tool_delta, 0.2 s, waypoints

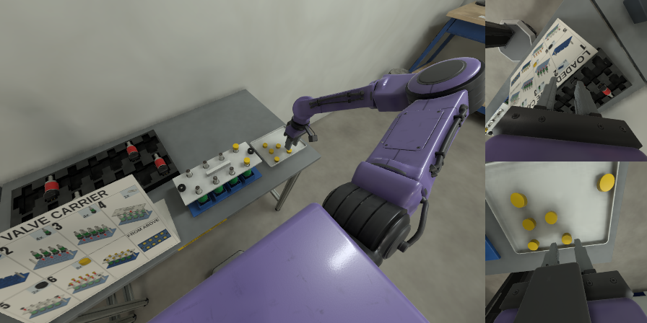R 224 609 505, -1 100 0, 81 0 59, 33. L -576 338 45, 0 100 0, -92 0 39, 36. Base. Head -33 56. Camera 668, 0 83 56, 100 0 0

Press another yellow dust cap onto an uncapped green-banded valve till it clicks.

R500501500500500501500 L500500500 B500500500
